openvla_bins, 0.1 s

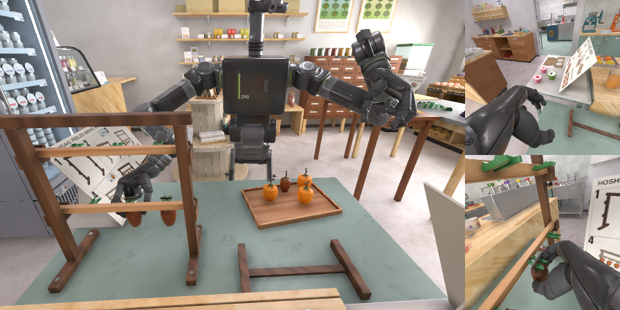R -259 146 556, 16 92 -36, -97 9 -21, 32, tips 15 22 125, 24 68 125, 6 69 125, -10 43 56, -22 42 51. L 365 -87 529, -38 92 7, -65 -32 69, 51, tips 15 -14 125, 24 -80 125, 6 -80 126, -10 -40 66, -21 -39 59. Base. Camera 491, -1 -90 -43

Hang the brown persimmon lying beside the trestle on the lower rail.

128 128 128 128 128 128 45 128 128 128 128 128 128 128 128 128 128 128 128 128 128 128 128 128 128 128 128 128 137 128 128 128 128 128 128 128 128 128 128 128 128 128 128 128 128 128 128
